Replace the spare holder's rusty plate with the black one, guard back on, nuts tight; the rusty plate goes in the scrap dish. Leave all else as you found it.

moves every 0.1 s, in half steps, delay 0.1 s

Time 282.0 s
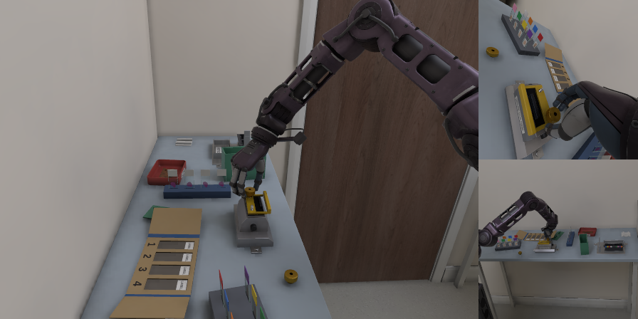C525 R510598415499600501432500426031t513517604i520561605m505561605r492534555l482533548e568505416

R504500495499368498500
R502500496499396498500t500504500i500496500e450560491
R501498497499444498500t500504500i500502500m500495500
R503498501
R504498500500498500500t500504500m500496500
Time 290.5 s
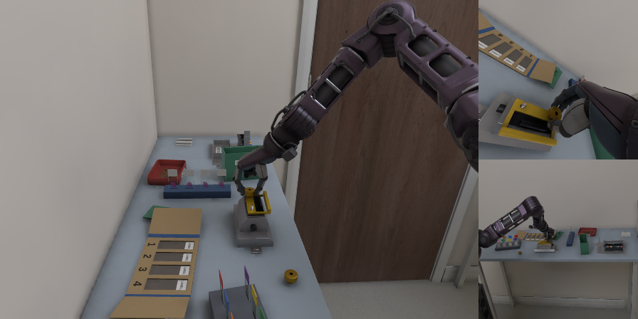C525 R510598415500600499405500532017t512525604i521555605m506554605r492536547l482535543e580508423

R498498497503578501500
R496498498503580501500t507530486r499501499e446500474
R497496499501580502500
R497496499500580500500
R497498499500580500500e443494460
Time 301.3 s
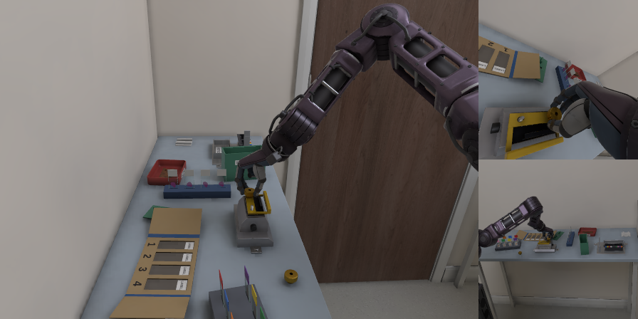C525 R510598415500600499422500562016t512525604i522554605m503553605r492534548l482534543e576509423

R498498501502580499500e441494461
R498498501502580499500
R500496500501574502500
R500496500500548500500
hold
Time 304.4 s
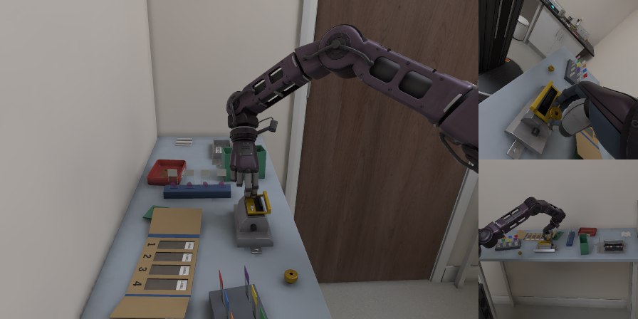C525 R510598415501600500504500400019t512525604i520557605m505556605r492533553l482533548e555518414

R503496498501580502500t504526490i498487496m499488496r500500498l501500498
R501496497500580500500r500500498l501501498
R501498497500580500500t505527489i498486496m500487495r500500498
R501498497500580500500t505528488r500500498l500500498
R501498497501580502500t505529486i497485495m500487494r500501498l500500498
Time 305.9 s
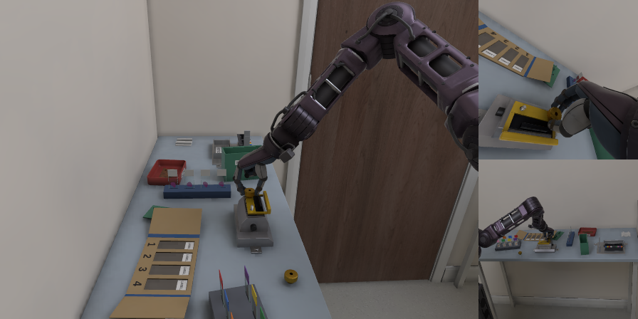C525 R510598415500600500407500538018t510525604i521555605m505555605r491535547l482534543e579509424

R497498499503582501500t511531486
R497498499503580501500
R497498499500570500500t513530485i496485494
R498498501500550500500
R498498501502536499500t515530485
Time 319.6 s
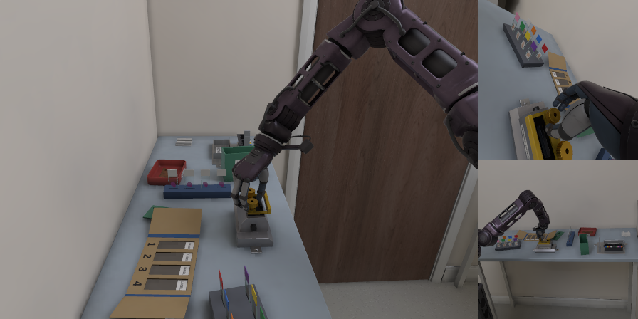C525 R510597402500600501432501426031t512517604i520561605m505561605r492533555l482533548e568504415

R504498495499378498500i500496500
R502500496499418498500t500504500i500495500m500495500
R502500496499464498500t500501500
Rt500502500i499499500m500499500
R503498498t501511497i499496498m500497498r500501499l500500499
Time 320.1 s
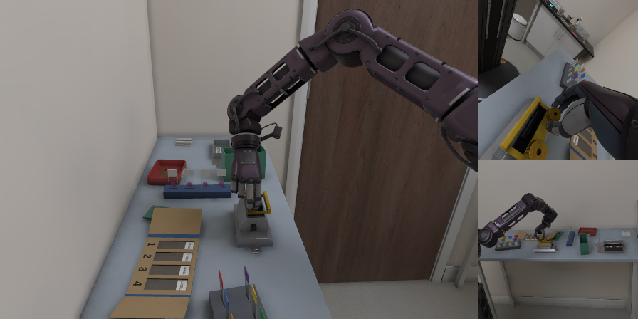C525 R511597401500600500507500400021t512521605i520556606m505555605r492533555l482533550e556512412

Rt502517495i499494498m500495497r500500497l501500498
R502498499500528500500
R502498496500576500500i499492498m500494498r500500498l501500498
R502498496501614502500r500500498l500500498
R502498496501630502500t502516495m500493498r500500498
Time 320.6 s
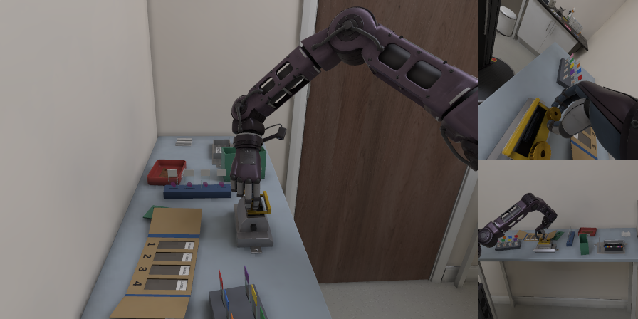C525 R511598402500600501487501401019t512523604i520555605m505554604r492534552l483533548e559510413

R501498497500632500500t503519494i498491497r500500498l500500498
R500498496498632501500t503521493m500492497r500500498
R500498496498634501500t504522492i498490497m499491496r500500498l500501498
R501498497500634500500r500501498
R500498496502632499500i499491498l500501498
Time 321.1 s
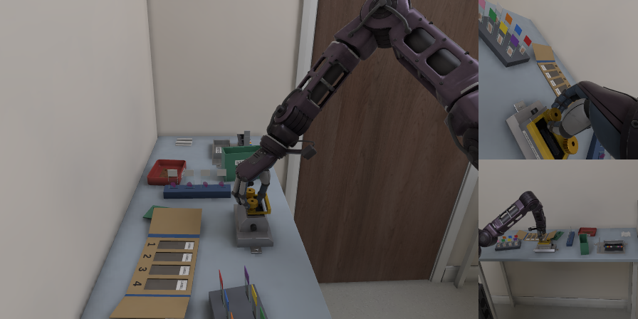C525 R511597402500600500405500468018t511523604i520554605m505554605r492533550l482533545e575503419

R498498497502632499500e472536508
R499498498501632502500e435514474
R498498497501632502500t505521493i498490497r500501499l500501499
R496498498501634502500t502511497i499495498m500496498
R496498498500634500500t499500500i499500500m500500501r500500501l500500501e410498426
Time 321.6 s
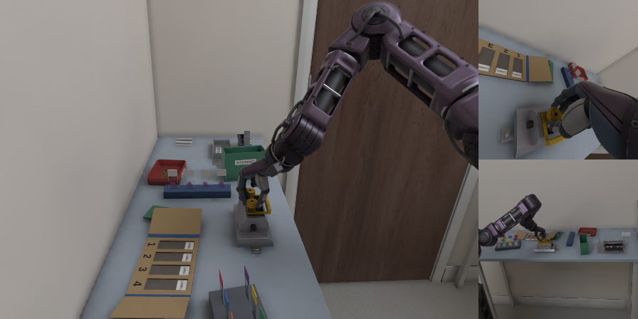C525 R511597402500600500429500571018t512524604i521555605m504554604r492535548l482535543e567509418

R498498497502580499500t500498500i500502500m500502500r500499501l500499501
R498498497502484499500t500497499i500505500m500505500
R500500500500406500500t501496500i500506500m500506500r500500502l500500501
R503498498498372501500t502496500m501506500r500500503l500500502
R503498498498366501500t502497500m501503500l500499503e599514573
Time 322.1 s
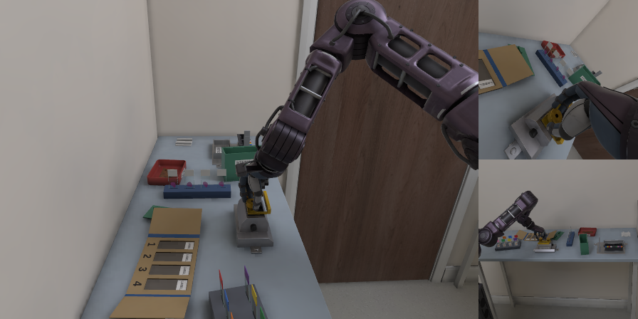C525 R511597402501600500454500589027t511519604i520559605m504558605r492534549l482534544e560508413

R501500494500366500500t501499500m501501500
R500500496500366500500r500500502l501498503e562484520
R498500497501368502500r500500504l501499503
R499496498501368502500l501500503
R499496498500368500500r499500502l500500501e446468451
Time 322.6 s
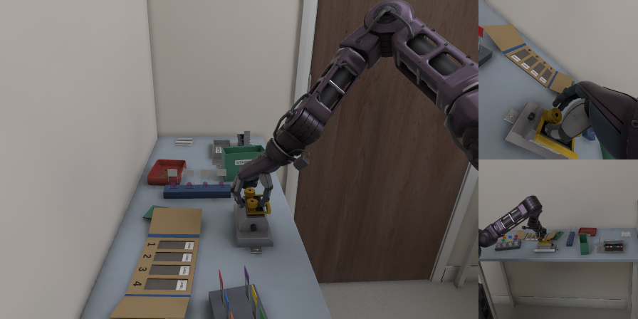C525 R511598401500600501400500496032t513517604i520561605m505561605r492534553l482532548e577506422

R501498497499366498500t500509500i500495500m500495500l500500501
R502502496498366497500
R502500496499368498500t500504500i500495500e431542479
R501498494499368498500t500498500i500495500m500495500e433552483
R501498494499422498500t500499500i500499500m500498500
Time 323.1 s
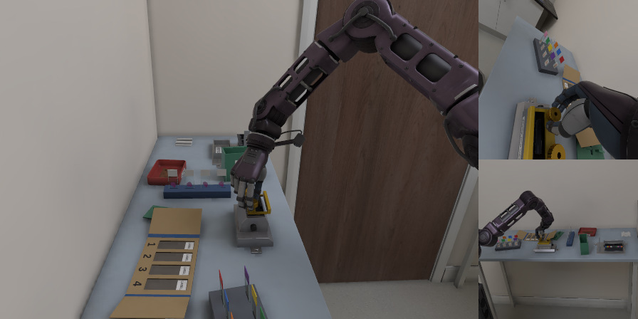C525 R511597402500600501460501408022t513523604i520558605m505557605r491534555l482532550e563506414

R502500496499518498500t500508498i499496499m500497499l500500499
R503500498500596500500t501518495i499493497m500495497r500500497l500500498
R505496497498628501500t502523492i498489496m500492496l501500498
R502496496498634501500l501501498
R501496494498634501500t505521493i498489497m499492497r500500498l501501498
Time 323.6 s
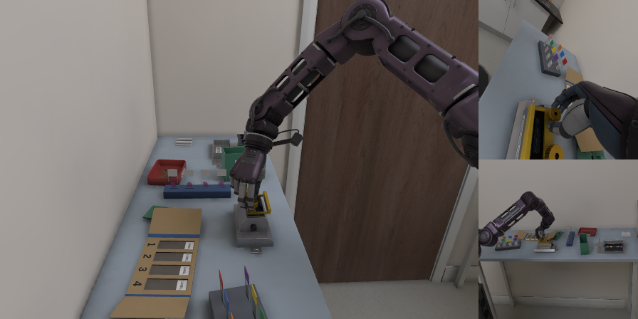C525 R511598402500600501447501415019t510523604i520555605m505554604r491534553l482533548e566506415

R501496494500634500500t506521493r500500498
R501496494500634500500t507521493r500500498l500500498
R501498494500634500500m500494498r500500498l500500498e513542532
R501498494500634500500
R499496494500634500500r500501498l500501498e435514474
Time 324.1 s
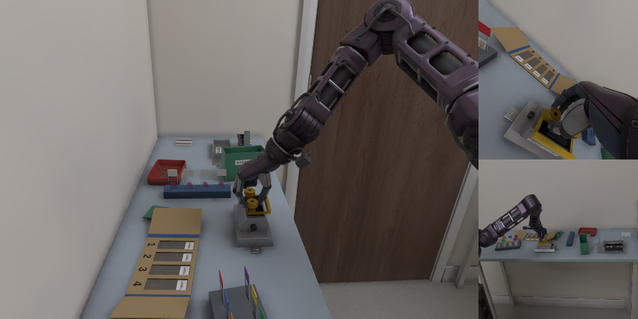C525 R511598402500600500401500512018t510523604i520555605m504552604r491534550l482533546e577507422

R499496494501634502500
R497498495501634502500t503511497i499495498m500497498r500500499e404490428
R497498495501634502500t499500500i500499500m500499500r500499501l500499501
Rt500498500i500502500m500502500l500499501
R498498497500486500500t501497500i500505500m500504500
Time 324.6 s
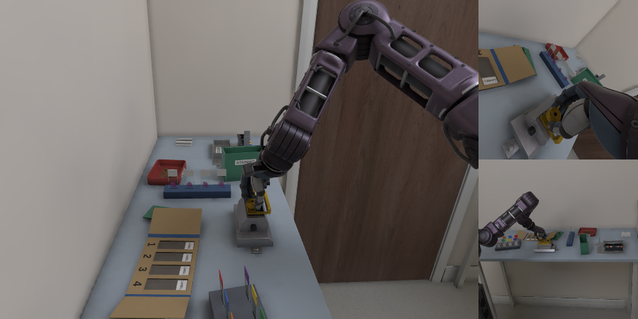C525 R511598402500600500467500594019t510522604i520555605m505553604r492534549l482534544e558508411

R502498499500406500500t501496500i500505500m500504500
R503498498500372500500t501497500m500503500
R502498496500368500500e597512569
R501500494500368500500t501499500m500502500r500500502l501500501e588504551
R501500494500366500500l501499502
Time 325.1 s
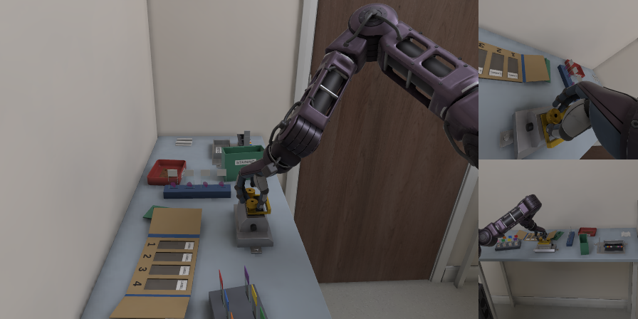C525 R511598402500600500420500560029t510518604i520560605m505558605r492534550l482533545e570510420

R501498497500366500500t502500500m501502500l501500504
R499498498500368500500i500501500r500500502
R498496497500370500500e444466448
R500498496500368500500r500500502
R503500498499368498500r500500502l500500501
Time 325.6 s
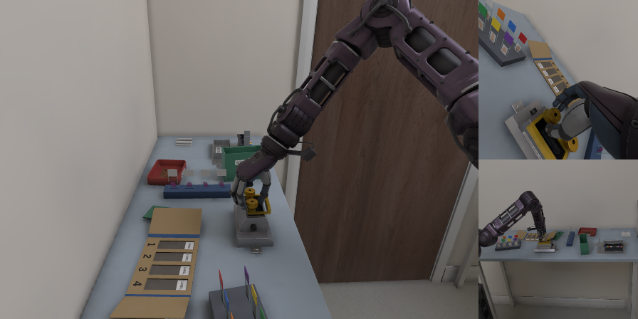C525 R510597402499600501412500453031t512518604i520561605m506561605r492534553l482533549e572502417

R503500498499366498500t500504500i500495500m500496500r500500502l500500501e430540478
R504500495499366498500r500500502e429552480
R503498493499396498500t500504500e448548488
R502498496499444498500t500504500i500495500m500496500
Rt500499500m500496500
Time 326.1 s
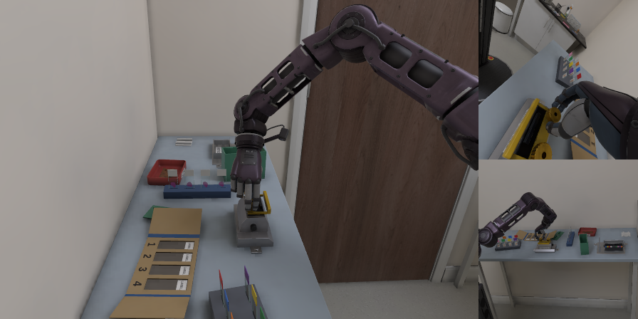C525 R511598401499600501500501400024t513521604i520557605m506557605r492534555l482533550e557511412

R503498498i499500500
Rt501507498i499496498m500498499r500500499
R502500499500510500500t501517496i499492498m499495498r500500498l500500498
R502500499500550500500t502519495i499491497m499493497r500500497
R502498499500596500500t501514497i499493498m499494498
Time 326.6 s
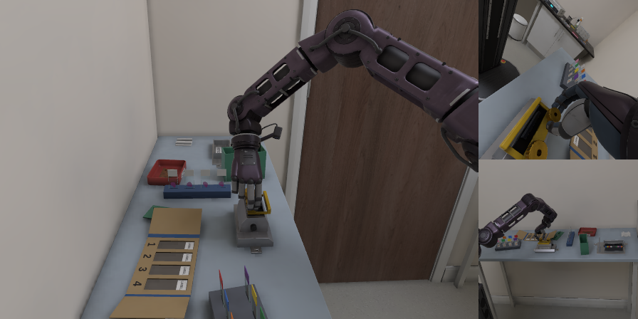C525 R511598401500600500506500400020t513522604i520555605m505555605r492534555l482533549e556512412

R502498496500626500500t503515496i498491497m500494497r500500498l501500498
R502498496500632500500m500494498r500500498
R501498497500632500500t504517494i498490497m500493497r500500498l501501498
R501498497501632502500t504520493i499489497r500500498l500500498
R500498496501634502500t504521493m500492497r500500498
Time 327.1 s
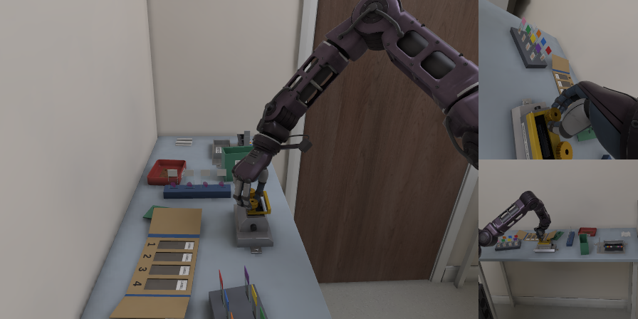C525 R511598402500600500421500438018t511523604i520554605m505553604r492533551l483533546e570504417

R501498494500632500500m500493497r500500498l500500498e527532535
R500498496500630500500t506521493r500501498e490536518
R500498496500632500500e451522490
R498498497501632502500
R498498497501632502500t504515495i498491497m500494497e407496437
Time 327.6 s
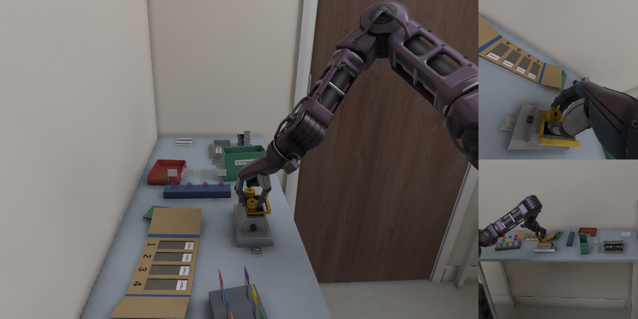C525 R511598402501600500411501545018t511524604i521554605m505553604r492534549l482534544e573508421

R498498497503632501500t501505499i499497499m500498499
R497498495503616501500t499499500i500501500m500502500
R497498495500534500500t499497500i500503500m500504500
R496498498498440501500t500496500i500505500m500505500
R500498500498382501500t502495500i500506500m500506500r500500502l500499503e577502563
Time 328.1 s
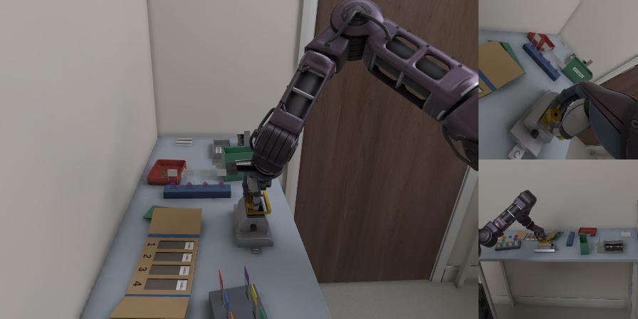C525 R511598401500600501479499598022t510521604i521556605m505556604r492534548l482534544e556508409

R503500498500368500500t503496500i499504500r500501504
R501500494500366500500t502499500m501502501r500499505e593510563
R499500494500366500500r500499503l500501503
R500500496500368500500r500499503l500500502e541474505
R499498498501368502500l500500502
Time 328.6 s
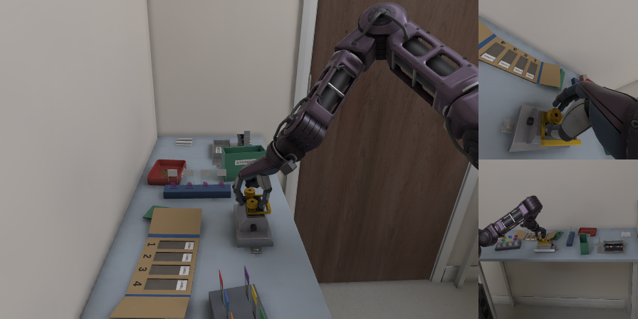C525 R511598401501600500404501529031t512517604i520561605m505561605r492534553l482533547e575509423

R499496498501368502500
R501496497500368500500t500504500i500495500m500495500r500500501l500500502e443488460
R502500496499366498500
R502500496498366497500t500504500i500495500m500495500
R502500496499368498500t500503500i500495500m500495500
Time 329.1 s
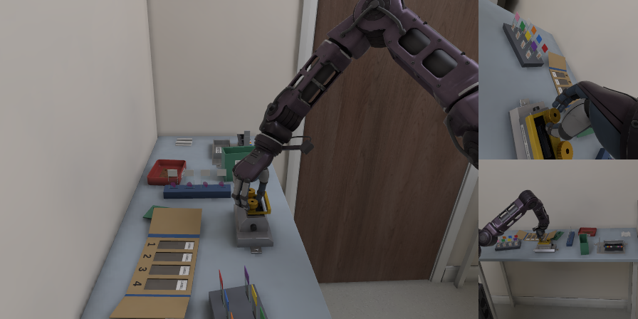C525 R511597402499600501432500426025t513520604i520558605m506557605r492533555l482533550e568504415

R502500496499386498500t500503500i500498500
R502500496499468498500t500502500m500499500e493522507
R503500498499560498500t501510498i499494498m500496498r500501499l501500498
R506498499498620501500t502518494i499490497m499493496r500500497
R505496497498634501500t503521493i498489497m499491496
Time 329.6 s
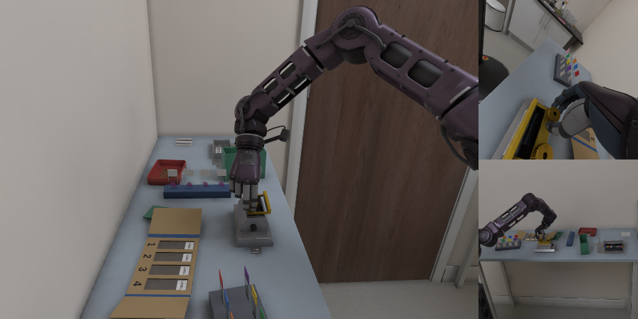C525 R510598402500600501477501403020t512522604i520556605m506553605r492533555l482533550e562510415

R502496496500636500500t504521493i498487496m499489496l501500498
R501496494500634500500t505520493m500490496r500500498l500500498
R501498494500634500500t506521493r500500498
R503498493500634500500i498489497m500492497r500500498l500500498
R503498493500634500500
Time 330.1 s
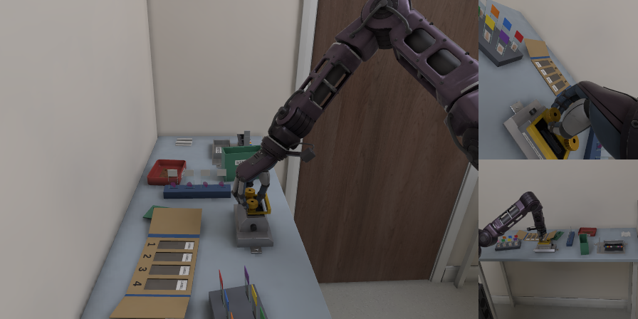C525 R510598402500600501402500478017t510522604i520553605m505551604r492533551l482533547e575504419

R503496493500634500500r500500498l500500498e455524492
R501496494500634500500
R499498494500634500500t505517495i499491497m500493497e408492435
R499498494501634502500t502506499i500497499m500498499r500500501
R499498494501618502500t500499500i500501500m500501500l500500501
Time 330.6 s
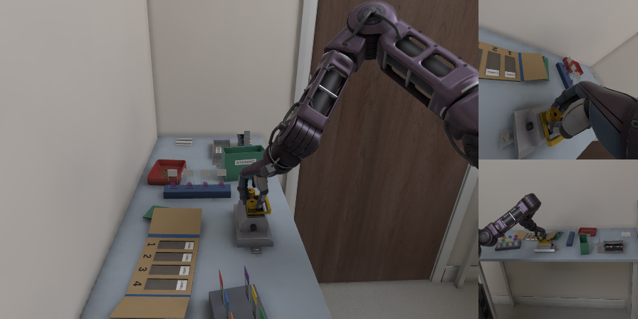C525 R511598402501600500438500578018t510523604i520554606m505552605r492533549l482533545e564508416

R497498495500534500500t500497500i500504500m500503500
R498498497500442500500t501495500i499505500m500504500
R502498499500382500500t503494500i500506500m500508499r500500502l500500501e574502562
R505498497500370500500t503495500l500500503
R504500495500368500500t502499500m500504500e593508563
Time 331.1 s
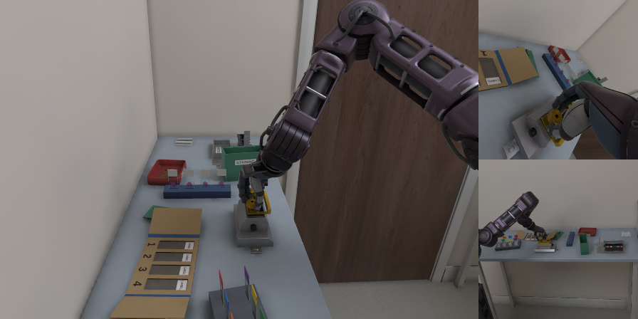C525 R510598402500600500444500583028t510518604i519559606m505557605r492533551l482533546e562508414

R501500494500366500500t501501500r500500502
R501500497500366500500t501502500l500500501
R499498498500368500500l500500502
R499496498500368500500r499501502
R500496496500366500500e441486459
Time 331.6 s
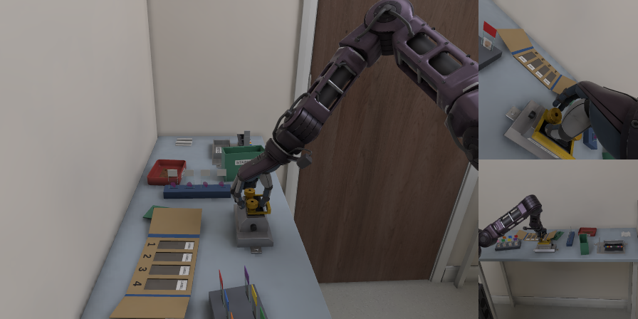C525 R511598402500600501401500485032t513517604i520562606m505561605r492533553l482533549e576505421

R501498494499368498500
R503502498499366498500t500504500i500494500m500495500r500500501
R502500496499368498500
R502500496499378498500t500504501i500494500m500495500
R502498496499418498500t500504501i500495500m500495500
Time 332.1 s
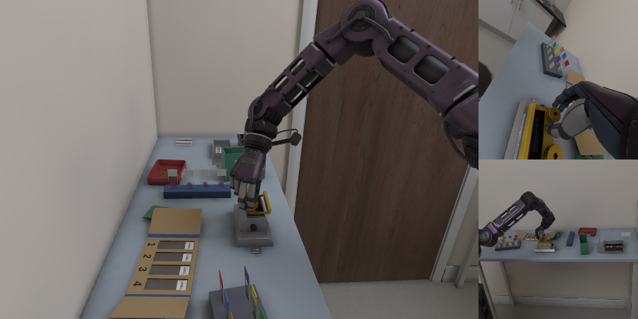C525 R511598402499600501471501404026t513520604i520558606m505558605r492534555l482533550e562508414

Rt500504500i500498499
Rt500501499i500497499m500499499
R503498498500500500500t500509497i499493498m500497498r500500499l501500499
R503498498t502518494i499489497m500493496r500500497l501500498
R503498498500526500500t503523492i498487496m500490496
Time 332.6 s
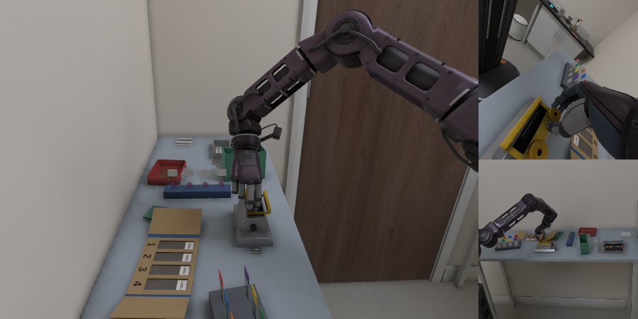C525 R511598401500600500507500400021t512522604i520556606m505555605r492534555l482533550e556513412

R503498498500576500500i498487496l501500498
R503498498500614500500t503521493r500500498l501500498
R502496496500632500500r500500498
R502496496500632500500t505521493r500500498l500500498
R502498496501634502500
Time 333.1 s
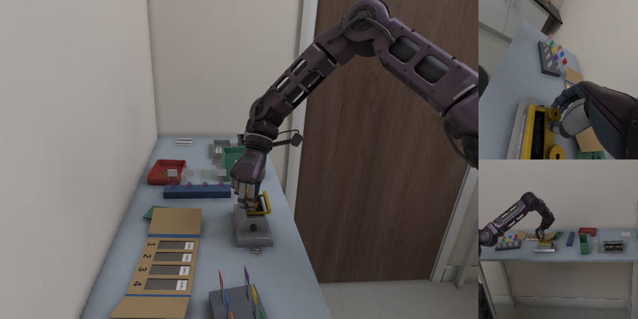C525 R511598402500600500447500415018t511523604i520554605m505553604r492534552l483533547e566506416

R502498496501634502500t506522492r500500498l500500498
R502498496500634500500
R501498494500634500500e511538529
R501498494500634500500t507522492r500501498l500501498e470530505
R500498496500634500500e434512473
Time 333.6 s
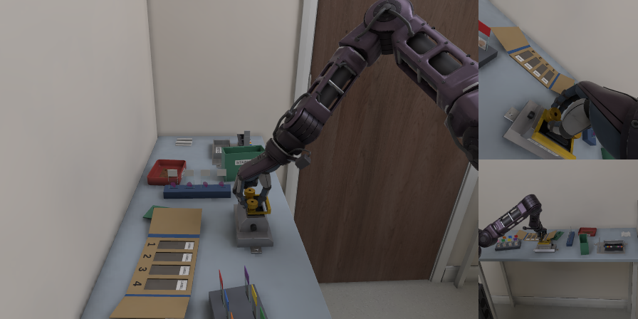C525 R511598402500600500401500512018t511523604i520554605m505553604r492533549l482533545e576507422

R500498496501634502500
R497498495501632502500t503511497i499494498m500496498l500500501e407494430
R497498495501632502500t499500500i500499500m500500501r500499501
R497498495500580500500t499498500i500502500m500502500
R498498497500486500500t500497500i500505500m500504500
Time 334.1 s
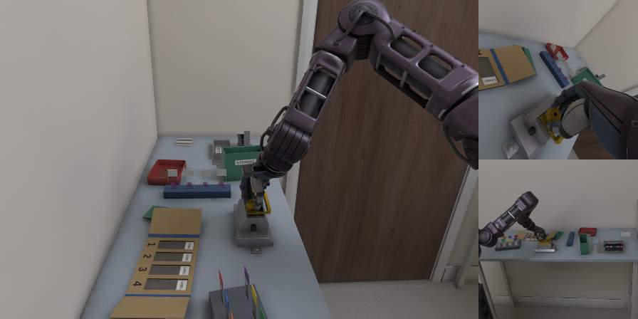C525 R511598402500600500467500594019t511522604i520554605m505553605r492534548l482534544e558508410

R499498498500406500500t502495500i500507500m500506500r500500502l500500501
R503498498500372500500t503496500m500506500r500500502l500499503e586506571
R502498496500366500500i500503500m500504500r500501504
R501500494500366500500t501500500r500500503l500500503e588504554
R500500496500366500500l500500502
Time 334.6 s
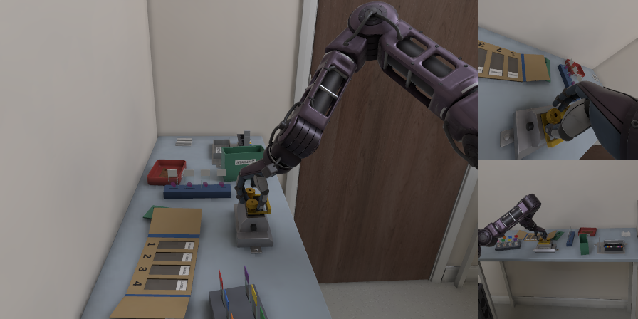C525 R511598402501600500420500560032t512517604i521562606m505561605r492533551l482533547e570509420

R501500497500368500500r500500502
R499498498501368502500r500500503l501500502
R499496498498368501500e450470453
R500498496500368500500t500505500i499494500m500496500
R502500496501368497500
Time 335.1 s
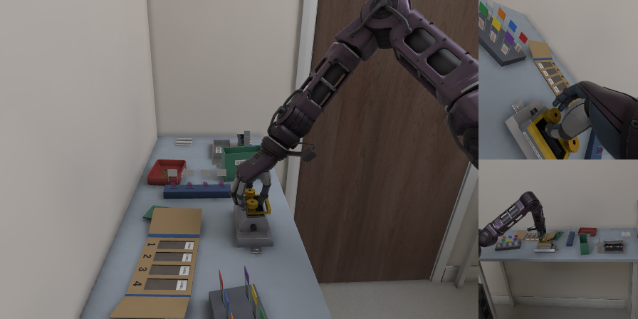C525 R510598402499600501412500453031t512517604i520562606m505561605r492533555l482533550e572503417

R502500496499368498500i500494499m500496500
R502498496498368497500t500499500i500495500m500496500
R502498496499422498500i500499500m500496500e466540498
R502500496499518498500m500496500
R503498498500596500500t501508498i499496498m500498499r500500499
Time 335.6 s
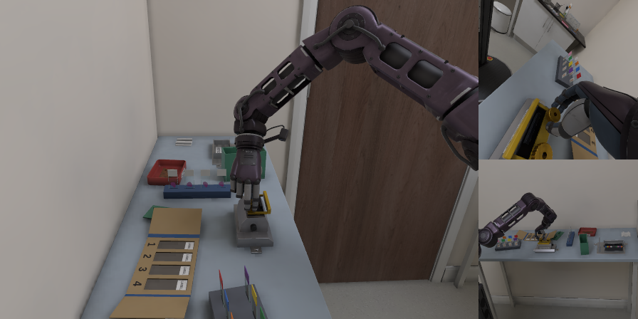C525 R510598401500600501495501400023t513520604i520556606m505555605r492533556l482533550e558511413

R506496499498630501500t501517496i499491498m500495498r500500498l500500498
R503496498498634501500t502524493i499488496m500492496r500500497
R501498497500632500500t503521493
R499498498500632500500t504521493i498488496m500490496r500500497l500500498
R501498497500634500500t505521493
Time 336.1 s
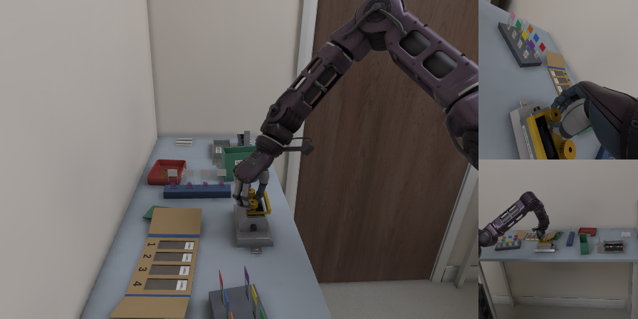C525 R511598402500600500415500447018t510523604i521554605m505554604r492533553l482533548e572504418

R501498497500632500500r500500498l501500498
R501498497502632499500t506522493r500500498l500500498e471532506
R501498497502634499500e432514474
R500498496503632501500r499500498l500500498
R498498497501632502500t502511497i499494498m499495498r500500499l500500499e407494430
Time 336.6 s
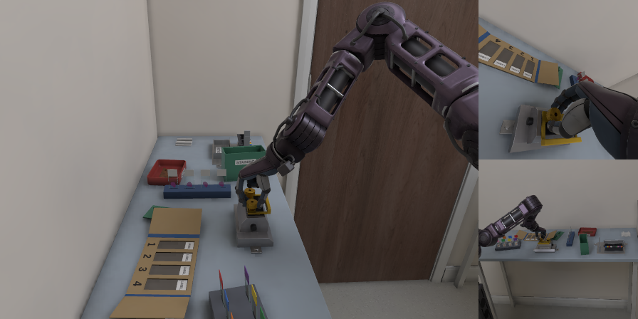C525 R511598402501600500416501554018t512523604i521554605m506553604r492533550l482533545e571509420

R498498497501632502500t499500500i500499500m500499500r500500501l500500501
R498498497501580502500t499498500i500502500m500502500
R498498497500484500500t500496500i500505500m501505500
R499498498500404500500t501495500i500507500m500506500r500500502l500500501
R503498498500370500500t502495500i500506500m500506500l501499502
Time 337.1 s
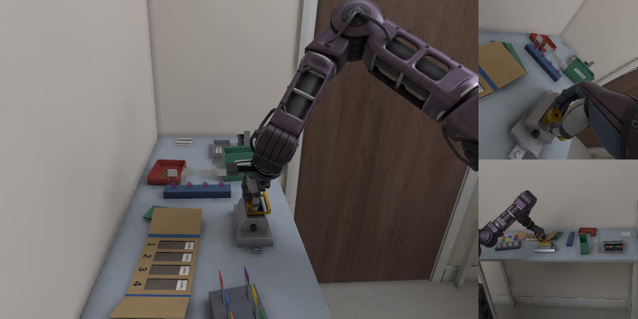C525 R511598402500600500473500596023t510520604i521556605m505556605r492533551l482533546e557508410

R503500498500366500500t502498500i499503500e594510569
R501500494500366500500t501500500m500501500r500500502l500499502
R500500496500368500500e560484521
R500500496500368500500l500500501
R499498498500368500500r500500501l500500501
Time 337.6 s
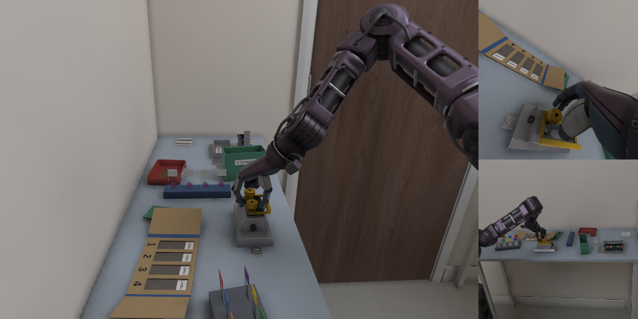C525 R511598401500600500402500518032t512517604i520561605m506561605r492533553l482532548e576509423

R499496498500368500500r500500501
R499498498500368500500e441502469
R501498497499366498500r499500501l500501501
R503500498499368498500t500505500i500495500m500496500r499501501
R503500498499370498500
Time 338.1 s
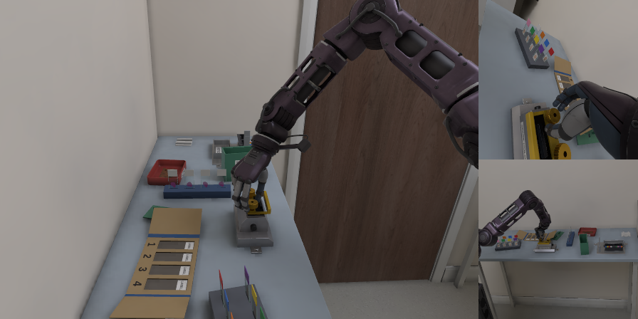C525 R510598402499600501441501419032t512517604i520561605m506561605r492533554l482532549e566505415

R504500495499396498500i500495500m500496500
R502498496499444498500t500504500i500495500m500496500
R502498496499482498500t500504500i500500499m500496500
Rt500503500i500498500m500499500
Rt501511497i499494498m500496498r500500499l501500499
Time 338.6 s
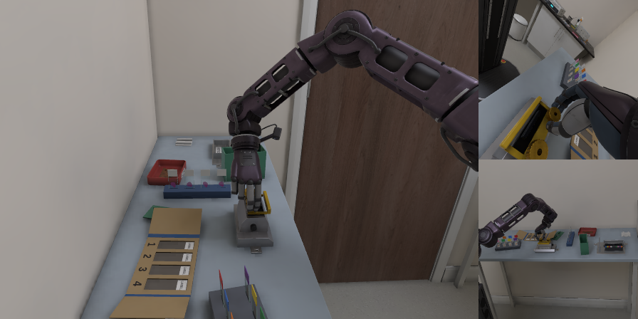C525 R511598401500600500507500400022t513522605i520556606m506555605r491534555l482533550e556513412

R503498498500510500500t502518494i499490498m499493497r500500497l501500498
R502498496500550500500t502515496i499492498m499494498
R502498496501596502500t502516496i499491498m500493498l501500498
R502498496501626502500t503516495i498490497r500500498l501500498
R502498496500634500500t504519494i498490497m500493498r500500498
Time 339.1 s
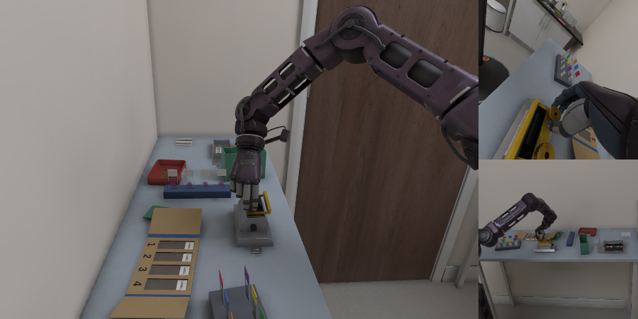C525 R511598402500600501477501403019t511523604i520555605m505554604r491534553l482533548e561509414

R501498497498634501500t505522493i498489497m500492497r500500498l500500498
R501498497498634501500t505523492r500500498l500500498
R502498496500634500500r500500498
R501498494500634500500t506523492r500501498l500500498e524532532
R501498494500632500500
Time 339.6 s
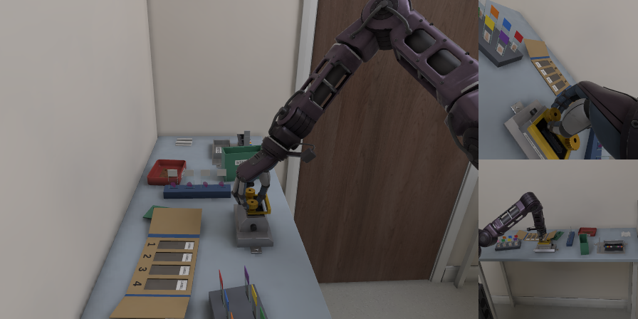C525 R511598402500600500402500479018t510523604i520554605m506553605r492534550l482533545e576505420

R500498496500632500500e450524488
R500498496500634500500
R497498495503632501500t505517494i499491497m499494497r500501499l500501499e405494434
R498498497501634502500t501506498i500497499m500498499r500500499l500501500
R497498495501616502500t499499500i500501500m500501500r500499500l500500501
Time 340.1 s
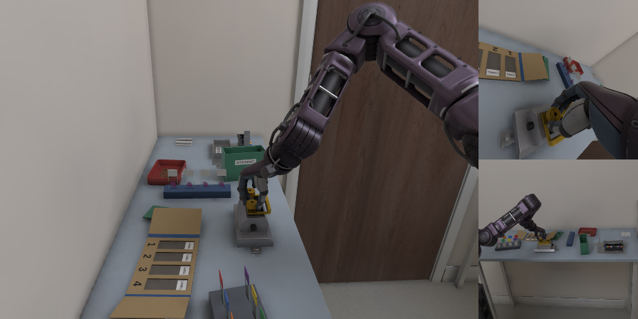C525 R511598402500600500438500579018t511523604i520554606m505553605r492535548l482533544e564509416

R498498497500534500500t500497500i499504500m501504500r500499501l500499501
R498498497500440500500t501496500i499506500m500505500
R502498499500382500500t503495500i500507500m500506500r500500502l501499502e576498561
R503498498500368500500i500504500r500501504l501499502
R502500496500366500500t502498500m500502500l501500504e592510561
